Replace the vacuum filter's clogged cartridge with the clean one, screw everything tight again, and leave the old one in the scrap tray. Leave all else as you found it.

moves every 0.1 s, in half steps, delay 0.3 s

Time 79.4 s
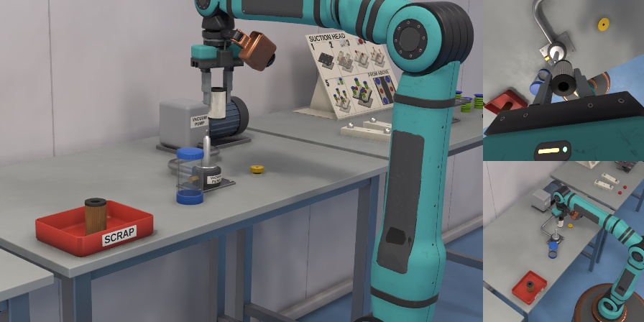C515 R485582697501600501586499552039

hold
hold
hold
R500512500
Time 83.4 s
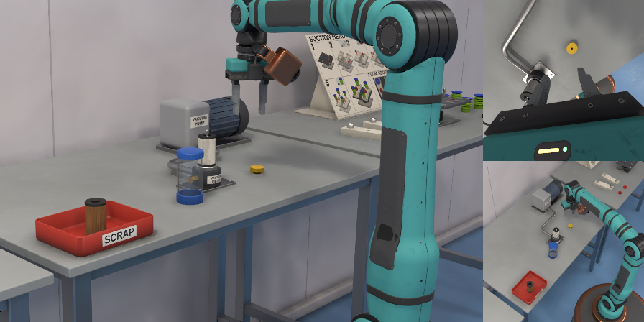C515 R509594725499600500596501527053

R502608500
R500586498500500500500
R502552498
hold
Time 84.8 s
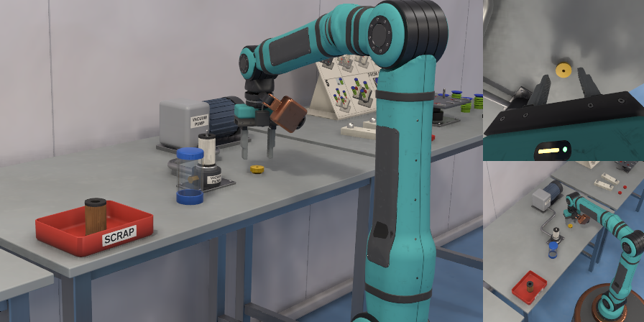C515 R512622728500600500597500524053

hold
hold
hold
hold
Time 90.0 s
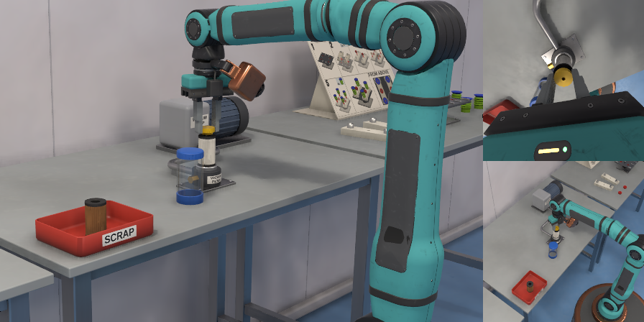C515 R482598697500600500591500541032

R502500498500640500500
R502500498500642502500
R500500498500642502500
R500500498500642502500
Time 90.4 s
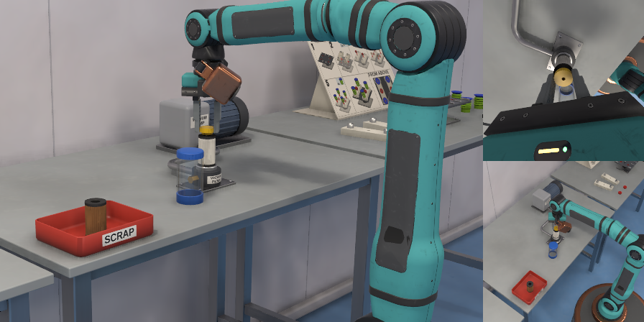C515 R482598697500600500595500469032

R500500498500642500500
R500500500500642502500
R500500500500642502500
R500500500502644502500
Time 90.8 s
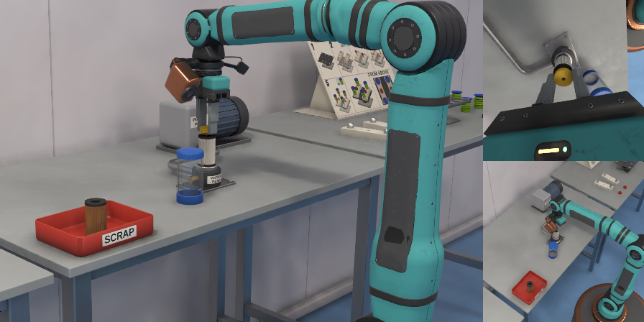C515 R482598697500600500542500409032

R500500500502644500500
R500500500502642500500
R500500500502642500500
R500500500502642500500
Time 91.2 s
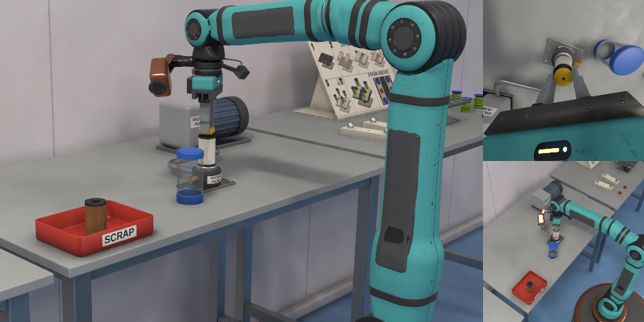C515 R482598697500600500461500408032

R500502500502642500500
R500502500502642500500
R500502500502642500500
R500502500502644500500
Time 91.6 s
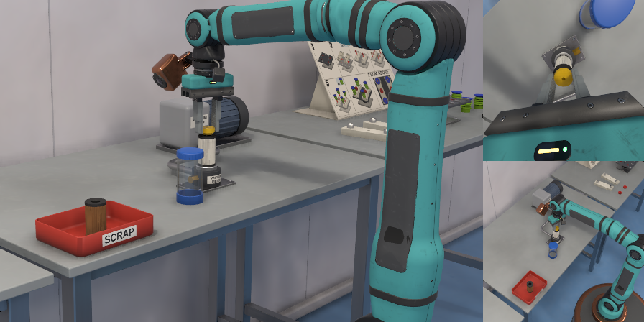C515 R482598697500600499406500465032

R502502500502644500500
R502502500502642500500
R502502500500642500500
R502502500500642500500
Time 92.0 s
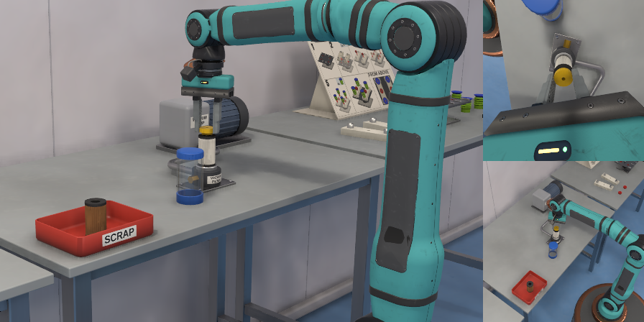C515 R482598697500600500411500546032

R502502500500642500500
R502502500500642498500
R502502500500638498500
R502502500500618500500
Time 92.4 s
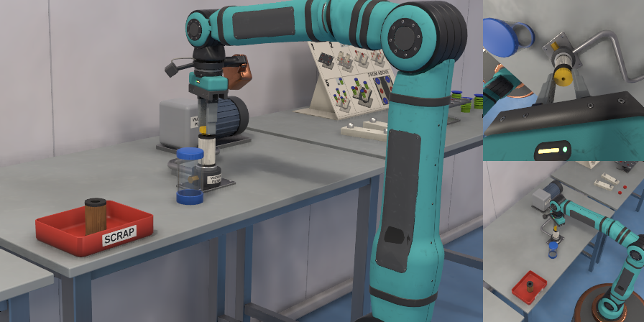C515 R482598697499600500473500596032

R502502500500590500500
R502502500500554500500
hold
R502502500500510500500
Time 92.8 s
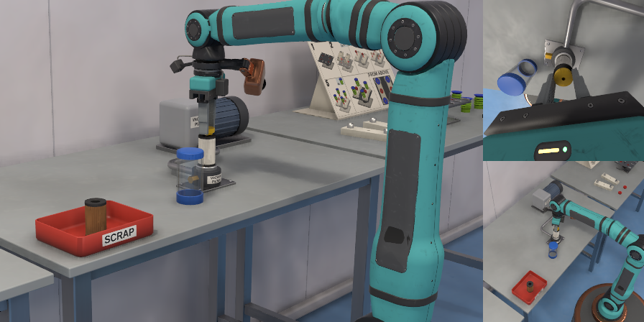C515 R482598697500600501542500591032

hold
hold
hold
R502498500
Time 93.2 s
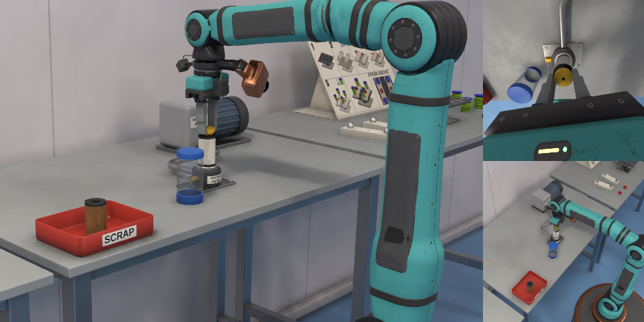C515 R482598697500600500552500585032

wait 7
R502500498500472500512
R502500498500440500500
R502500498500406500500
R502498500500384500500
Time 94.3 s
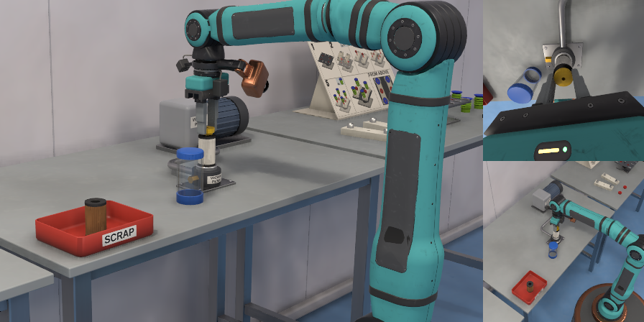C515 R482598697500600501550499587042

R502498500500372500500
R500498500500366500500
R500498498500366500500
R502498498500366500500
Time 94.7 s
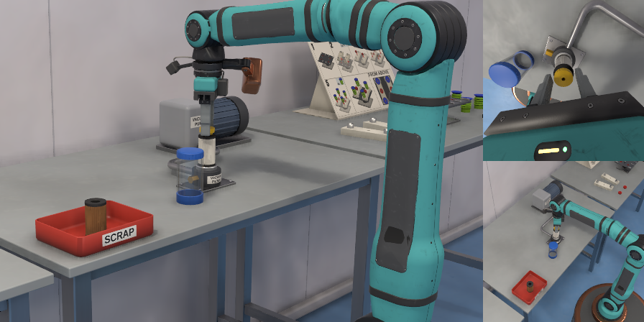C515 R482598697500600500491500600044

R502498498500366500500
R502496498500366500500
R502496500500364502500
R502498500500364502500
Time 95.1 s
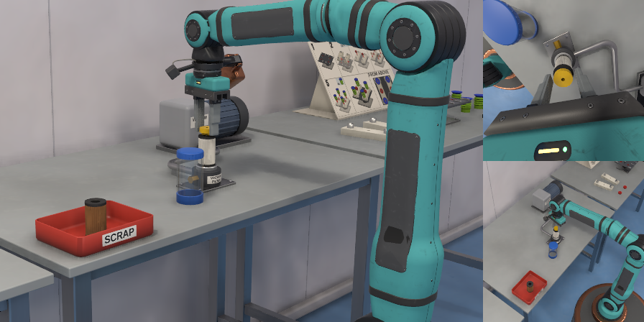C515 R482598697500600500423500564044

R502498500500364502500
R502498498500366500500
R502498498500366500500
R502498498500366500500
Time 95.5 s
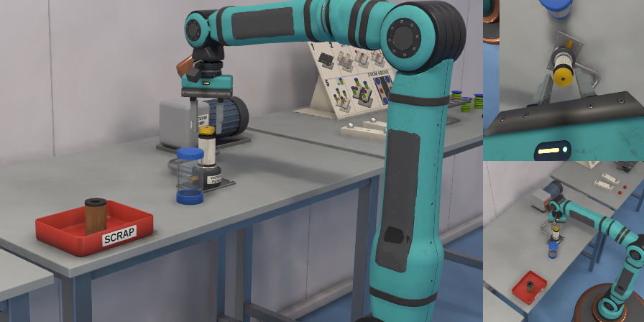C515 R482598697500600500401500490044

R502498500500366500500
R502496500500366500500
R502496500498366500500
R502496500498364500500
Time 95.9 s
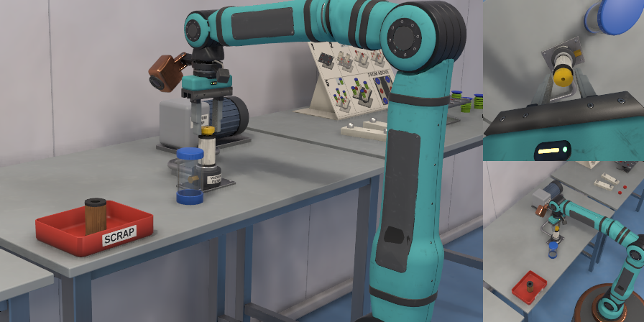C515 R482598697500600500437501422044

R502498500498364500500
R502498498500364500500
R502498498500366500500
R500498498500366500500
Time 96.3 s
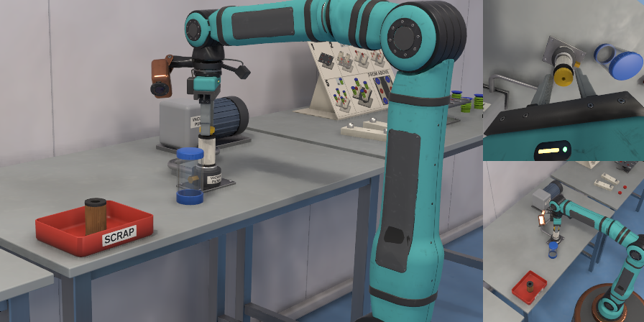C515 R482598697500600500511500401044

R500498500500366500500
R500498500500370498500
R502498500500390498500
R502498498500416498500
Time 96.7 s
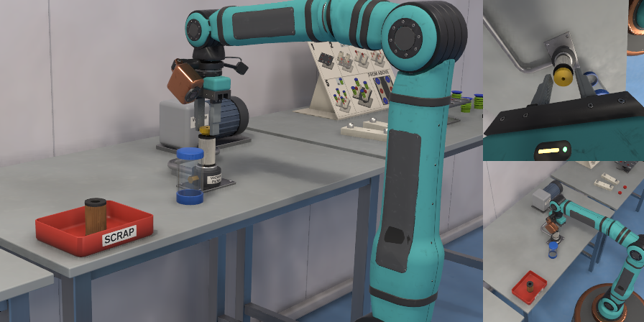C515 R482598697500600501578501437044

R502498498500450500500
R502498498500480500481
R502498500500520500500
R502498500500556500500
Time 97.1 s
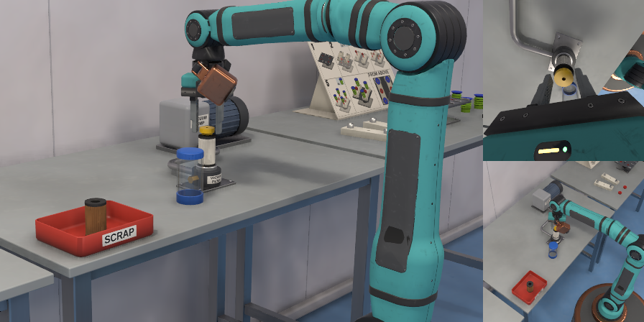C515 R482598697500600500599500487044

R502498500500592500500
R502498500500616500500
R502498500500630500493
R502498500500634500500
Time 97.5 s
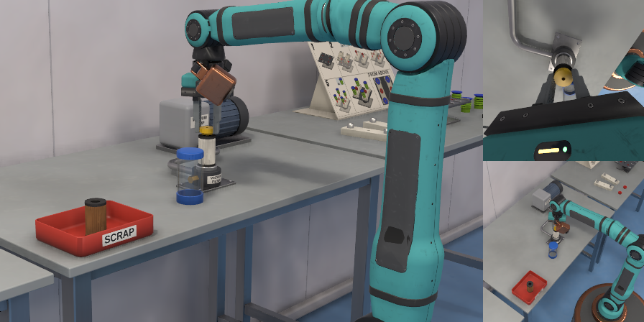C515 R482598697500600500593500464032

R502498500500634500500
R502498500500634500500
R502498500500636500500
R502498500500636500500
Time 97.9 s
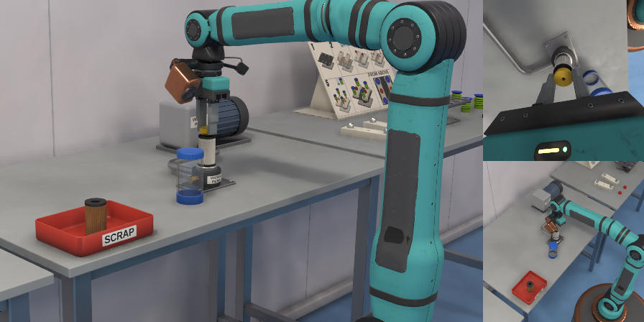C515 R482598697500600500543500410032

R502498500500636500500
R502498500502634500500
R502498500502634500500
R502498500502634500500
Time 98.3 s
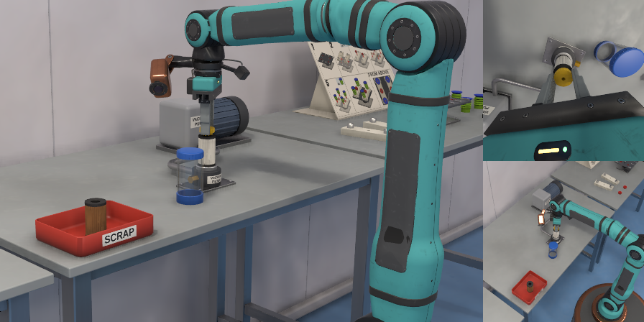C515 R482598697500600500466500406032

R502498500502634500500
R502498500502636500500
R502498500502636500500
R502498500500636500500
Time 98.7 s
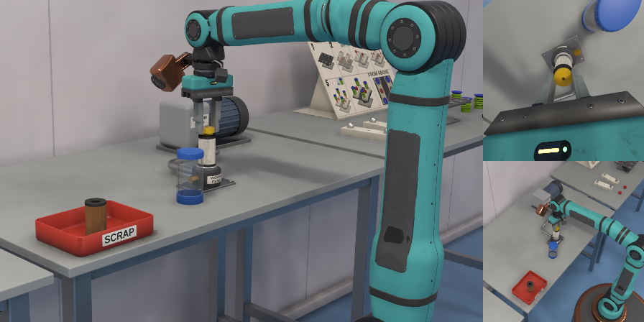C515 R482598697500600500409500458032

R502498500500634500500
R502498500502634500500
R500498500502634500500
R500498500500634500500
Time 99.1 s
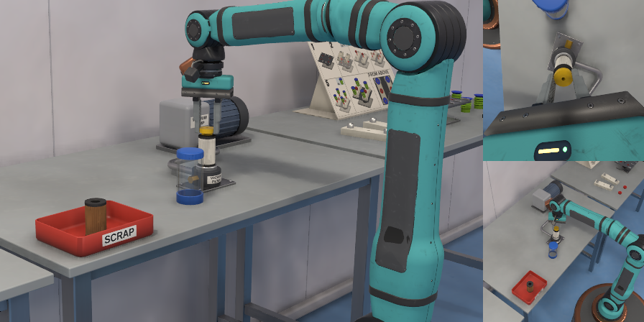C515 R482598697500600500406500535032

R500498500500636500500
R502498500500636500500
R502498500500636500500
R502498500500630500500
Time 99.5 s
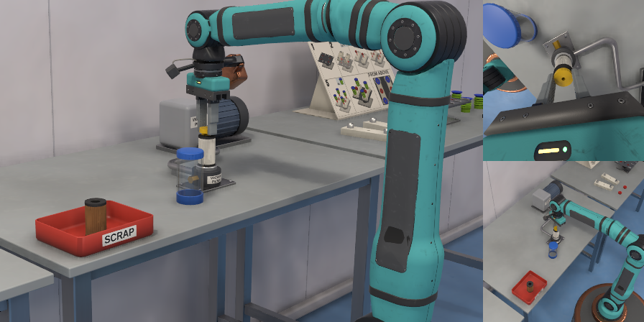C515 R482598697500600500459500591032

R500498500500610500500
R500498500500584500500
R500498500500550500500
R500498500500524500500
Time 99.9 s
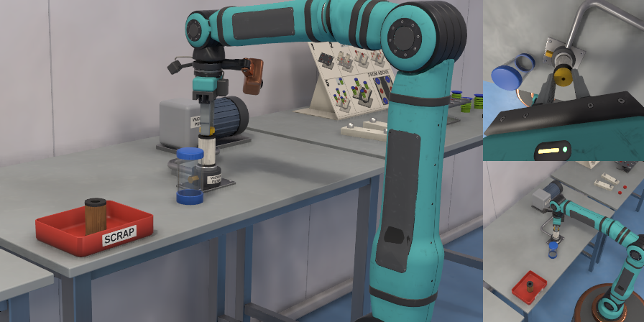C515 R482598697500600500532500595032

hold
hold
hold
R502498500500500500500
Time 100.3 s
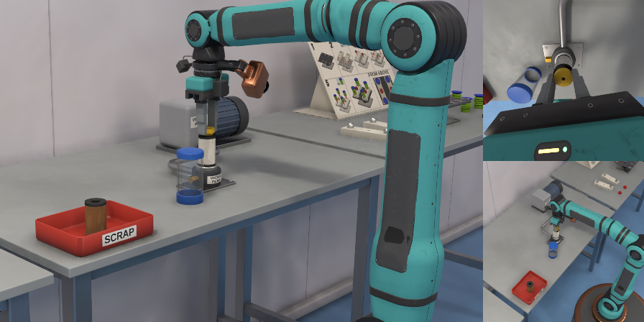C515 R482598697500600500552500585032

hold
hold
hold
R502498500500500500500
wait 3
R502498500500494500512
R502498500500470500500
R500498500500440500500
R500498498500408500500
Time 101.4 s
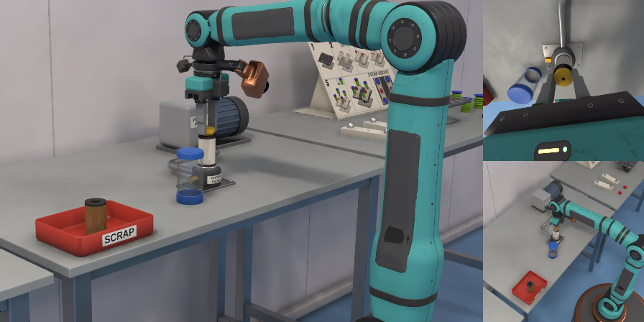C515 R482598697500600500553500585032

R502498498500384500500
R502498498500372500500
R502498498500366500500
R502498498500366500500
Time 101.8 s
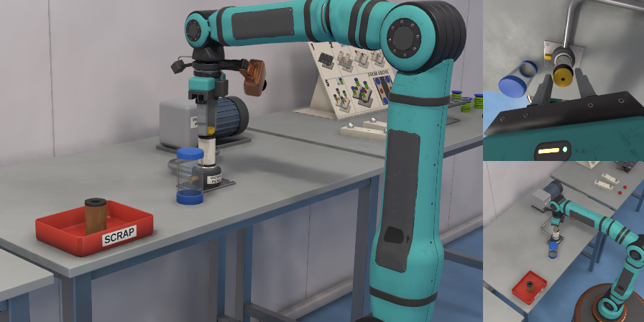C515 R482599698500600500519500598044

R502498498500364500500
R502496500500364502500
R502496500500364502500
R502498500500366502500
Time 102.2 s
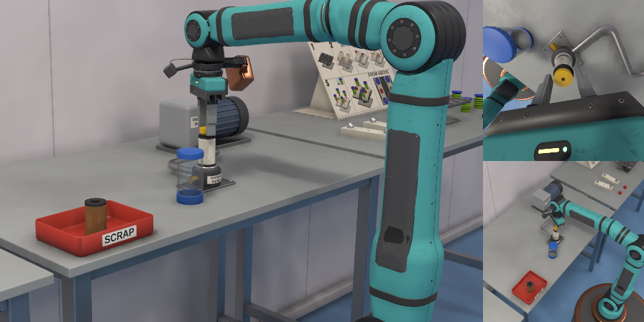C515 R482599697501600500445500584044

R502498498500366500500
R502498498500366500500
R502498498500366500500
R502498500500366502500
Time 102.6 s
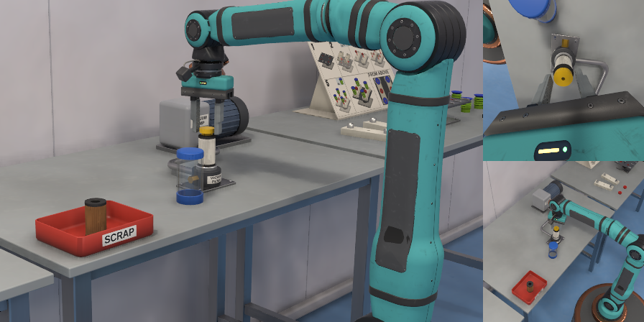C515 R482598697500600500402500519044

R502498500500366502500
R502498500500364500500
R502498498500364500500
R500498498500364500500
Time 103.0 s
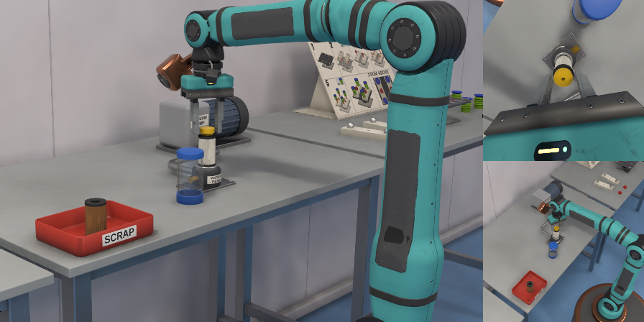C515 R482598697500600500417500444044

R502498500498366500500
R502498500498366500500
R502498500500366500500
R502498498500366500500
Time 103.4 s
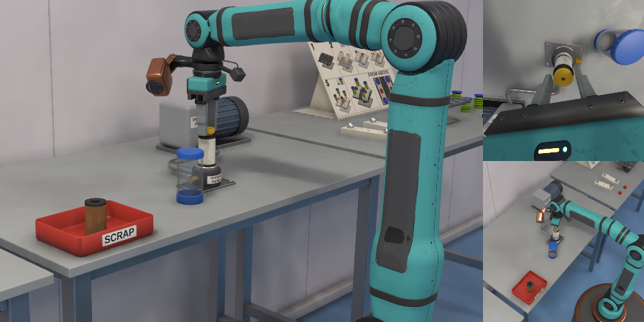C515 R482598697500600501481501402044

R502498498500366500500
R502498500500366498500
R500498500500368498500
R500498500500388498500
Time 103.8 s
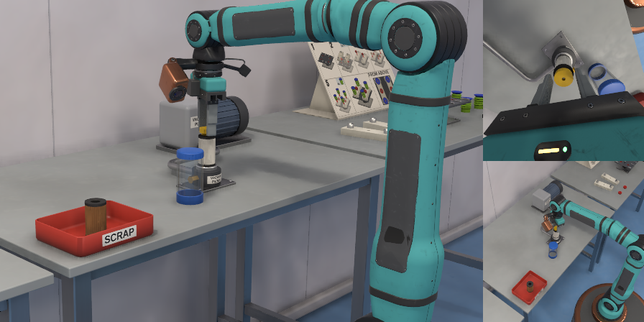C515 R482598697500600501556501417044

R500498498500416500500
R502498498500450500500
R502496498500482500481
R502496500500520500500
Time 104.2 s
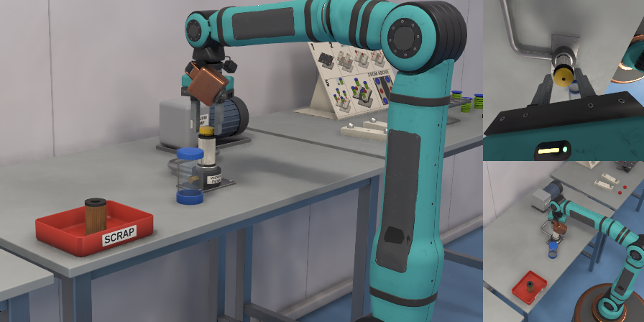C515 R482599697500600500597500475044

R502498500500558500500
R502498500500592500500
R502498500500616500492
R502498500500628500500
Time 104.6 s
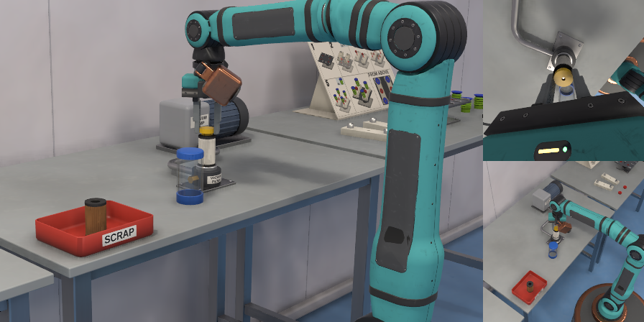C515 R482599697500600500599500483033

R502498500500634500500
R502498500500634500500
R502498500500636500500
R502498500500634500500
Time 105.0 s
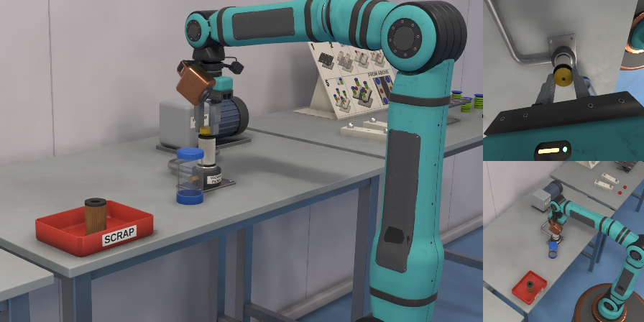C515 R482599697500600500567500426033

R502498500500636500500
R502498500500634500500
R502498500500634500500
R502498500500634502500
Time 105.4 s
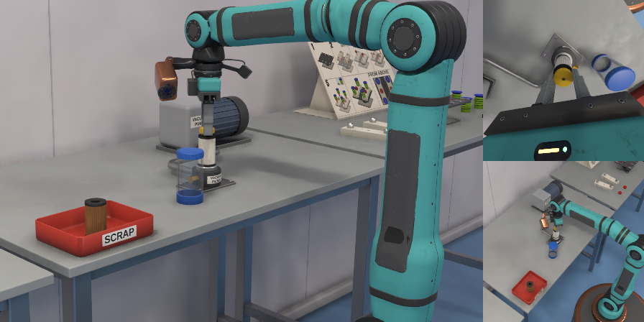C515 R482599697500600500495500400033

R502498500500636502500
R502498500502636500500
R502498500500636500500
R502498500500634500500
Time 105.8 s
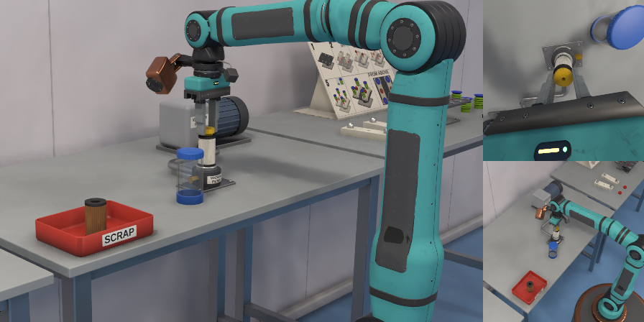C515 R482599697500600500426500433033

R502498500500634500500
R502498500502634500500
R502498500502636500500
R502498500500636500500
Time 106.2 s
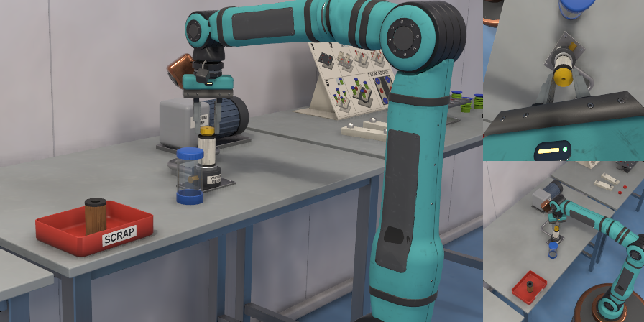C515 R482599697500600500400500506033

R502498500500634500500
R502498500500634500500
R502498500500634500500
R502498500500636500500
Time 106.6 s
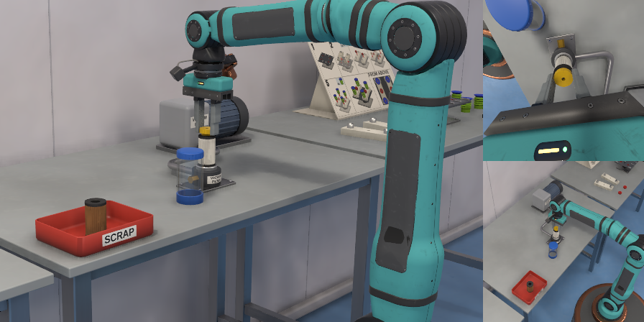C515 R482599697500600500434500575033

R502498500500632500500
R502498500500612500500
R502498500500584500500
R502498500500550500500
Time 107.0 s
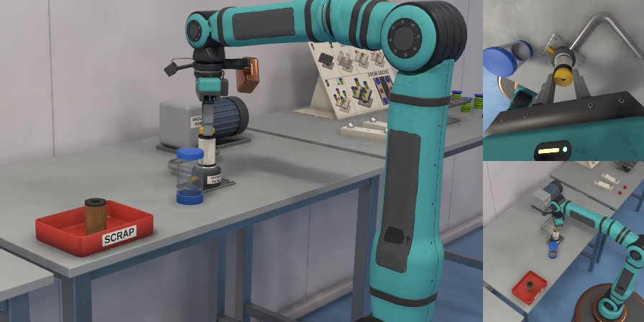C515 R482599697500600500507500600033

hold
hold
hold
hold
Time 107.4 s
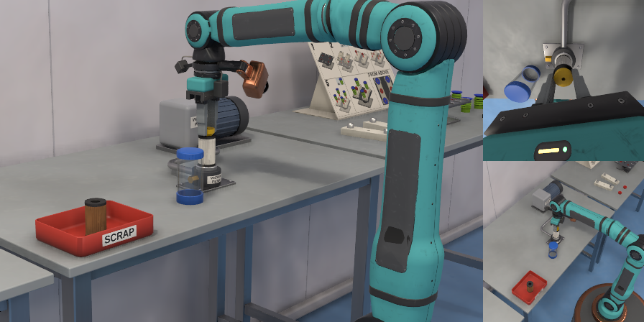C515 R482599697500600500551500586033

R502498500500472500511
R502498500500440500500
R502498500500406500500
R500498498500384500500
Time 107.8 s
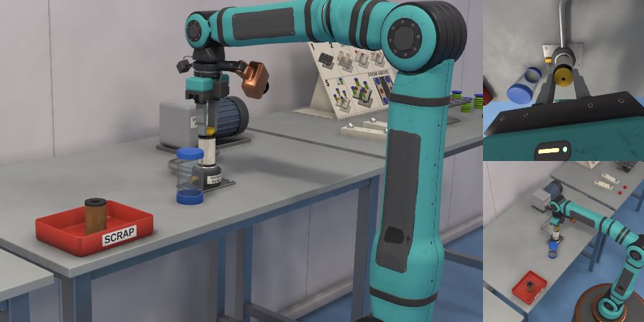C515 R482599697500600500552500585033

R500498498500372500500
R502498498502366500500
R502498498502364500500
R502496498502364500500
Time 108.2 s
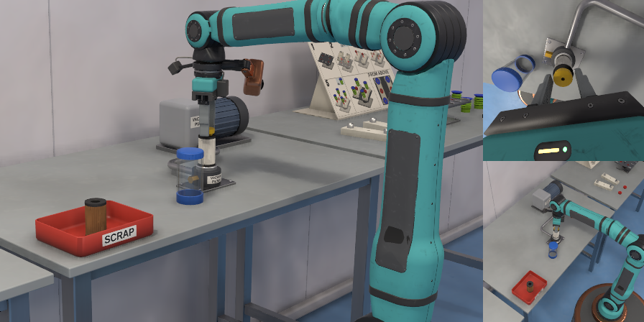C515 R482599697500600500501500600044

R502498498500366500500
R502498500500366500500
R502498500500366500500
R502498500500366502500
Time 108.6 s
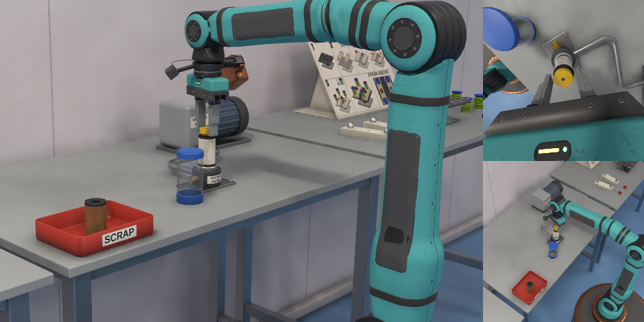C515 R482599697500600500429500571044

R502498498500366502500
R502498498500364500500
R502498498500364500500
R502498500500364500500
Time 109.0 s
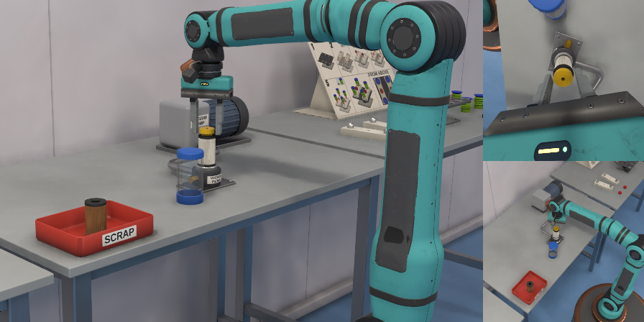C515 R482599697500600500400500500044

R502498500498366500500
R502496500498366500500
R502498500500366500500
R502498500500366500500
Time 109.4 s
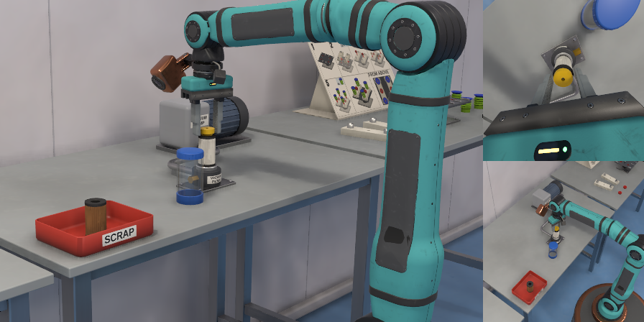C515 R482599697500600501430501429044

R502498498500366500500
R500498498498366500500
R500498498498364500500
R502498500500364500500
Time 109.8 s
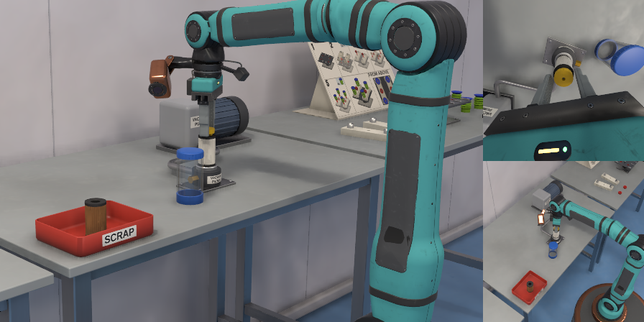C515 R482599697500600501501501400044

R502498500500364500500
R502498500500370498500
R502498498500390498500
R502498498500416498500
